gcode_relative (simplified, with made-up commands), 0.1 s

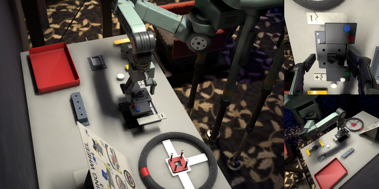R 569 189 963, 0 0 -100, 100 0 0, 86. Base. Camera 883 1000 1844, -26 -65 -71, -94 33 4

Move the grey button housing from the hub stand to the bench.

G4 P0
